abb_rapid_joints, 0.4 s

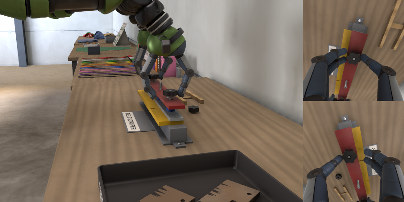R joints -15 -8 101 -18 -56 -152, 473 -144 105, 0 0 -100, -99 13 0, 50, tips 0 -35 146, 12 33 147, -12 32 147. L joints -26 -3 96 -25 -61 -140, 478 73 107, 0 0 -100, 99 15 0, 31, tips 0 25 145, 12 -24 146, -12 -23 146. Torso joints 834. Base. Camera 307 -892 280, 16 95 -25, 98 -17 -1
T_ROB_R: MoveAbsJ [-15.1,-7.7,100.6,-17.5,-56.1,-152.4], vmax, fine, tool0;
T_ROB_R: g_MoveTo 50.4;
T_ROB_R: Set_thumb [0.0,-35.0,145.5];
T_ROB_R: Set_index [11.5,33.0,146.6];
T_ROB_R: Set_middle [-11.5,32.0,146.6];
T_ROB_L: MoveAbsJ [-25.8,-3.0,96.1,-24.6,-60.6,-139.6], vmax, fine, tool0;
T_ROB_L: g_MoveTo 31.0;
T_ROB_L: Set_thumb [0.0,24.7,144.7];
T_ROB_L: Set_index [11.5,-23.6,145.9];
T_ROB_L: Set_middle [-11.5,-23.1,145.7];
Set_torso [834.1];
Set_base [0.0,0.0,0.0];

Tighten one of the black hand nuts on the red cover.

T_ROB_R: MoveAbsJ [-19.2,-10.7,103.8,-20.2,-57.6,-147.9], vmax, fine, tool0;
T_ROB_R: g_MoveTo 100.9;
T_ROB_R: Set_thumb [0.0,-59.7,145.4];
T_ROB_R: Set_index [11.5,58.0,146.6];
T_ROB_R: Set_middle [-11.5,58.0,146.6];
T_ROB_L: MoveAbsJ [-26.4,-7.6,101.2,-24.8,-61.3,-139.2], vmax, fine, tool0;
T_ROB_L: g_MoveTo 99.9;
T_ROB_L: Set_thumb [0.0,62.0,143.8];
T_ROB_L: Set_index [11.5,-57.4,146.3];
T_ROB_L: Set_middle [-11.5,-57.4,146.2];
Set_base [0.1,0.0,0.0];
